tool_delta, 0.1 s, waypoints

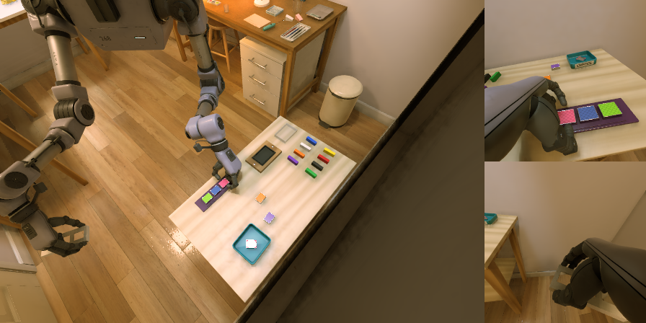R -536 679 163, 38 91 14, 33 0 -94, 44, tips 15 17 124, 23 76 125, 5 76 125, -12 43 56, -28 40 51. L -110 761 367, -28 90 -33, -83 -5 55, 22, tips 16 -19 108, 23 -70 110, 5 -44 71, -11 -41 62, -27 -37 58. Base. Camera 776, -5 85 52, 100 6 0

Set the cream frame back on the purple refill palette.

R500500500500500500485t503529493i499485497m500486496r500499500l500500500 L522503459502500510509t500507504i501491503m500500503r500500503l500499501 B500500500
